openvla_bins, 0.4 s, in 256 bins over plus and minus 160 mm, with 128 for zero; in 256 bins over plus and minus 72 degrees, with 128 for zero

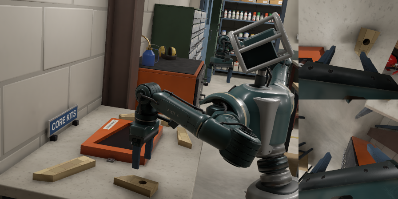R 367 -101 1877, -10 96 25, -93 0 -36, 110. L -22 184 1081, -10 96 25, -41 19 -89, 75. Base. Camera 509, 10 -96 -24

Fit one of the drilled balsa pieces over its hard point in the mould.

128 128 128 128 128 128 255 129 142 91 127 131 129 174 128 128 128
